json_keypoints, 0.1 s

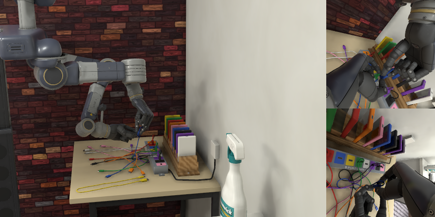R 463 -15 149, -38 -9 -92, 70 -67 -23, 0, tips 15 37 125, 16 55 126, 7 44 69, -10 40 62, -21 40 56. L 457 -14 127, 80 -52 -30, -51 -85 12, 8, tips 18 -30 106, 18 -62 108, 6 -45 62, -10 -43 56, -22 -42 51. Base. Camera -71 -1752 739, 34 91 -26, 94 -35 -1
{"right": {"points": [508.6, -3.9, 259.3, 455.9, -7.9, 151.1, 470.0, -21.4, 146.6], "thumb": [14.6, 37.3, 124.7], "index": [16.0, 55.1, 126.0], "middle": [6.7, 43.6, 69.0], "ring": [-9.7, 39.7, 61.5], "little": [-20.9, 39.9, 55.7]}, "left": {"points": [360.9, 47.7, 162.9, 450.0, -26.5, 128.8, 464.3, -2.4, 125.5], "thumb": [17.6, -30.4, 106.1], "index": [17.8, -61.9, 108.2], "middle": [6.2, -45.3, 62.3], "ring": [-10.0, -43.0, 55.9], "little": [-21.7, -41.8, 50.6]}, "base": [0.0, 0.0, 0.000]}

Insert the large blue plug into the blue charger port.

{"right": {"points": [511.8, -3.7, 267.7, 459.0, -7.7, 159.5, 473.1, -21.2, 155.0], "thumb": [15.9, 50.0, 120.7], "index": [18.0, 42.0, 121.2], "middle": [6.7, 43.5, 67.1], "ring": [-9.7, 39.7, 59.4], "little": [-21.0, 39.7, 54.3]}, "left": {"points": [342.5, 57.6, 163.9, 429.3, -21.1, 131.1, 449.3, 13.1, 126.1], "thumb": [16.6, -19.3, 107.1], "index": [15.8, -73.9, 107.2], "middle": [6.2, -44.3, 67.3], "ring": [-10.0, -41.0, 59.9], "little": [-21.7, -39.8, 54.6]}, "base": [-0.2, -0.2, 0.000]}
